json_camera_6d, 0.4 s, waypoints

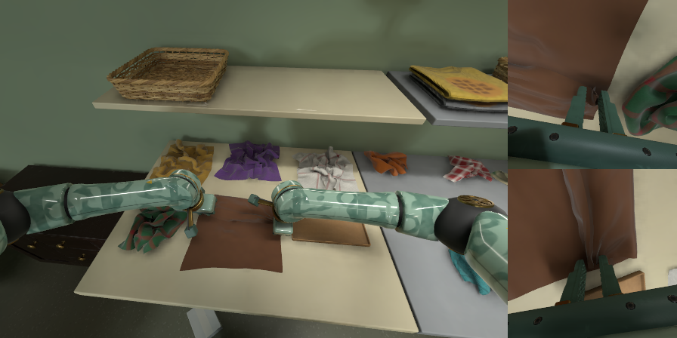R 75 164 628, -4 44 90, 8 -89 44, 20. L -162 139 647, 3 44 90, -100 -6 7, 19. Base. Head 6 46. Camera 1407, 0 -70 -72
{"right": {"position": [0.075, 0.164, 0.628], "rotation": [-0.996, -0.093, 0.000, 0.083, -0.892, 0.444], "gripper": 0.020}, "left": {"position": [-0.162, 0.139, 0.647], "rotation": [-0.087, 0.896, -0.436, -0.996, -0.063, 0.069], "gripper": 0.019}, "base": [0.000, 0.000, 0.000], "head": [0.098, 0.800]}

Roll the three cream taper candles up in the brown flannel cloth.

{"right": {"position": [0.074, 0.161, 0.625], "rotation": [-0.996, -0.093, -0.001, 0.083, -0.894, 0.440], "gripper": 0.026}, "left": {"position": [-0.162, 0.137, 0.645], "rotation": [-0.088, 0.896, -0.435, -0.996, -0.064, 0.069], "gripper": 0.026}, "base": [0.000, 0.000, 0.000], "head": [0.098, 0.801]}
